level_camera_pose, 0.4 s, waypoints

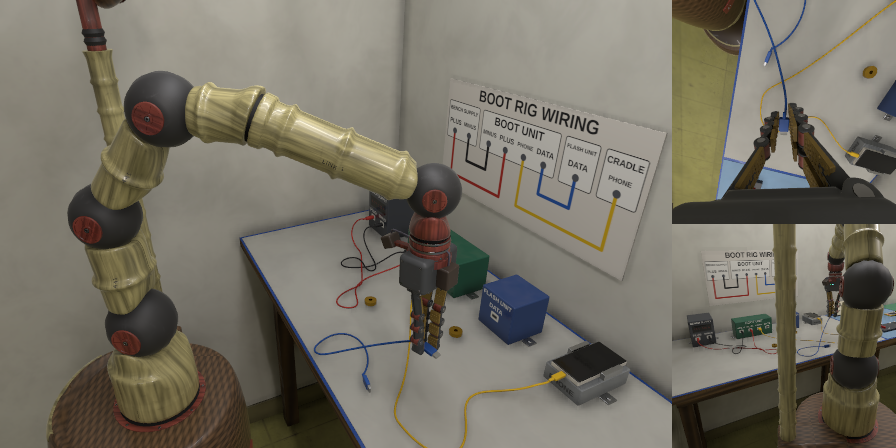R 141 554 644, 1 100 -2, 71 0 71, 15. Base. Camera 1529, -1 45 89, 100 2 0
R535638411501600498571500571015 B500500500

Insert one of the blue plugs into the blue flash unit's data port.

R565627411508600498528499596007
